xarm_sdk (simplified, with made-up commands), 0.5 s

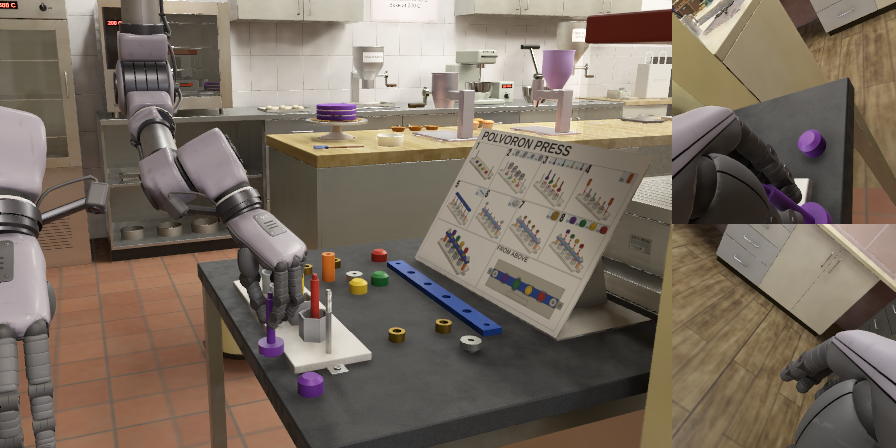R 620 59 124, 0 0 -100, 100 0 0, 96, tips 15 -12 123, 26 105 124, 5 106 125, -16 106 122, -40 102 103. L 380 323 66, 1 0 -100, -82 -58 -1, 3, tips 14 -37 124, 21 -57 125, 5 -53 124, -12 -41 57, -27 -39 52. Base. Camera 1143 117 397, -90 35 -25, 37 93 0
right.set_servo_cartesian([620.0, 58.8, 123.6, 180.0, 0.0, 90.0])
right.set_gripper_position(850)
right.move_thumb(15.0, -12.0, 123.1)
right.move_index(25.9, 105.4, 124.4)
right.move_middle(5.0, 106.3, 125.3)
right.move_ring(-16.1, 106.2, 121.7)
right.move_little(-39.7, 102.0, 103.2)
left.set_servo_cartesian([380.2, 322.9, 66.3, -179.6, -0.1, -54.6])
left.set_gripper_position(22)
left.move_thumb(14.4, -37.3, 124.0)
left.move_index(21.3, -56.5, 125.4)
left.move_middle(5.0, -53.1, 124.3)
left.move_ring(-11.6, -41.1, 56.9)
left.move_little(-27.5, -39.0, 52.2)
base.move(0.0, 0.0, 0.0)

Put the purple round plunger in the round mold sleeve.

right.set_servo_cartesian([619.9, 58.8, 123.6, 180.0, 0.0, 90.0])
left.set_servo_cartesian([335.8, 337.1, 153.6, -179.6, 0.1, -46.5])
left.set_gripper_position(0)
left.move_thumb(17.3, -55.4, 117.0)
left.move_index(20.3, -44.5, 120.4)
left.move_middle(5.0, -46.1, 121.3)
left.move_ring(-11.6, -42.2, 55.9)
left.move_little(-27.4, -39.6, 51.2)
